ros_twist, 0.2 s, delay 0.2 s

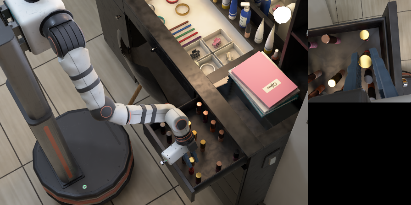R 305 -541 113, 7 -43 -90, -99 -15 0, 20. Camera -149 -1170 1888, 22 45 -86, 85 -52 -5

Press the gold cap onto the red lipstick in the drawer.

twist: {linear: {x: 0.000, y: 0.004, z: -0.058}, angular: {x: 0.00, y: 0.00, z: 0.00}}
gripper: {position: 0.000}
